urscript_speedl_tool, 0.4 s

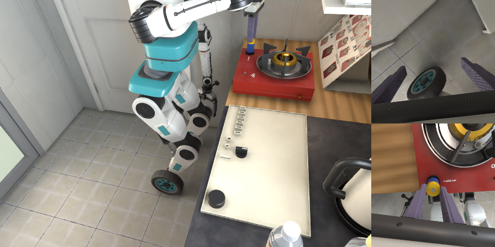R 257 577 1139, 0 100 0, -48 0 -88, 32. L 52 1224 1381, -4 100 -5, 70 -1 -72, 128. Base. Camera 1512, -5 69 72, 100 8 0

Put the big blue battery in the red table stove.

speedl(in_tool([0.004, 0.000, 0.036, 0.00, -0.02, 0.00]), a=5) # right
rq_move(255) # right
speedl(in_tool([0.000, 0.000, 0.000, 0.00, 0.00, 0.00]), a=5) # left
rq_move(0) # left
set_base([0.000, 0.000, 0.000])
